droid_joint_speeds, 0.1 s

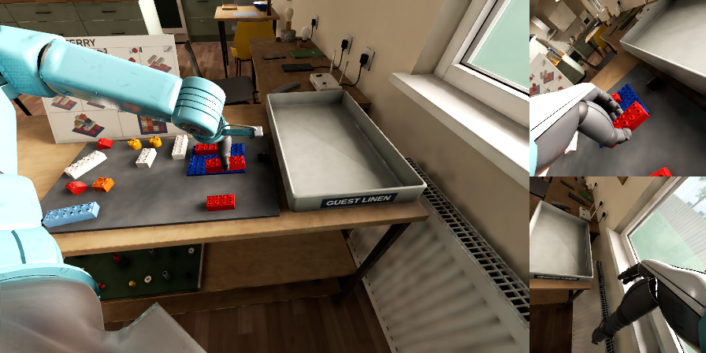R joints 145 34 -81 108 -84 99 -105, 465 -114 350, 0 0 -100, 100 0 0, 96, tips 15 -12 123, 21 106 124, 4 106 125. L joints -33 113 41 134 59 -83 109, 476 356 74, 1 0 -100, -74 -68 0, 26, tips 15 -26 124, 21 -67 125, 4 -67 125. Torso joints 175. Base. Camera 195 46 428, 58 40 -71, 56 -83 0

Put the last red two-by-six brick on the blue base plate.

[0.00, 0.01, 0.00, 0.00, 0.00, 0.00, 0.00, 0.00, 0.000, 0.000, 0.000, 0.000, 0.000, 0.000, 0.000, 0.000, 0.000, 0.19, -0.66, -0.25, -0.24, -0.36, 0.28, -0.84, 0.88, 0.000, 0.000, 0.000, 0.000, 0.000, 0.000, 0.000, 0.000, 0.000, 0.000, 0.000, 0.000, 0.00]
